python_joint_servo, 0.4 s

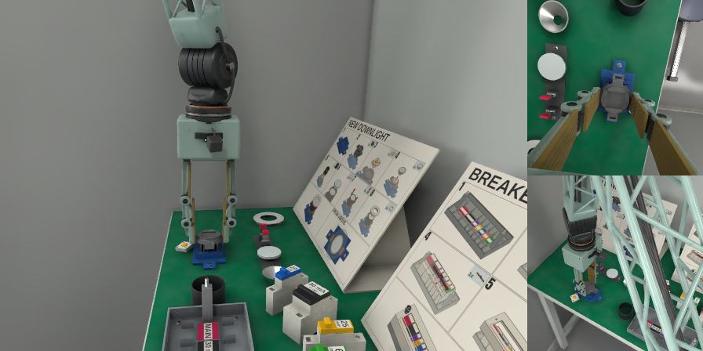R joints 35 46 112 2 23 -37, 616 -407 57, 0 2 -100, 0 100 2, 57. Torso joints 164. Base. Camera -162 -405 399, 95 -14 -27, -15 -99 1
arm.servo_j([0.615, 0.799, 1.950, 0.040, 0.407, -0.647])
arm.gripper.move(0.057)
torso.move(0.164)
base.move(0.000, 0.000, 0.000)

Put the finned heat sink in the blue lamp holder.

arm.servo_j([0.613, 0.798, 1.968, 0.033, 0.371, -0.639])
arm.gripper.move(0.054)
